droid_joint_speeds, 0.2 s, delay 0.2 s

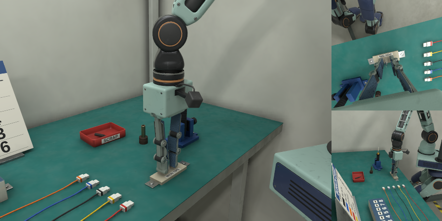R joints -26 23 32 124 -21 38 42, 257 317 34, 0 0 -100, -52 86 0, 24. Torso joints 278. Camera -281 518 361, 88 -32 -34, -34 -94 1

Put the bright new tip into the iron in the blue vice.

[0.00, 0.00, 0.00, 0.00, 0.01, 0.01, 0.00, 1.00, 0.000]
